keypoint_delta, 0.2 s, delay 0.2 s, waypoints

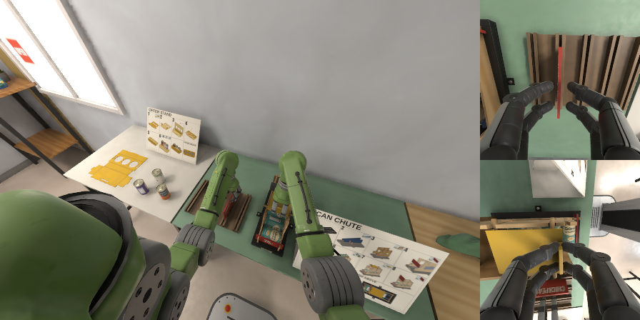R 159 655 341, -3 99 -10, -37 -11 -92, 0, tips 19 -7 146, 18 10 146, -18 9 146, -18 -7 146. L -51 747 463, 0 100 0, -93 0 37, 20, tips 19 18 147, 18 -18 147, -18 -18 147, -18 18 147. Base. Camera 879, 0 73 69, 100 0 0

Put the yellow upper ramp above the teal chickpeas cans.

R500510499503501505499500496t500517491i500475487m500477489r500524486 L500500500496500502504500498t500500500i500500500m500499500r500500500 B499500500
